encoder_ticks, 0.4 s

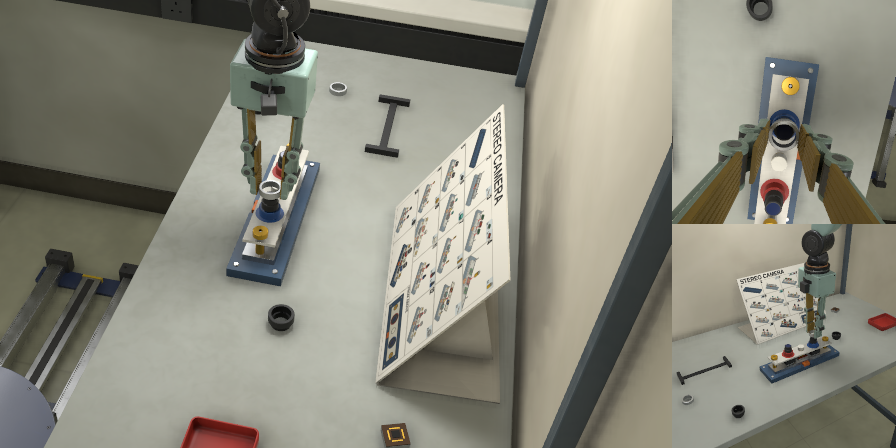R joints -23 37 119 -1 25 113, 641 252 941, 0 0 -100, -100 0 0, 39. Torso joints 165. Base. Camera 889 -829 1851, -9 74 -67, 98 19 8
1791,2465,3398,2042,2330,3335,39,165,0,0,2048

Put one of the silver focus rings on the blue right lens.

1790,2475,3401,2040,2317,3338,29,165,0,0,2048
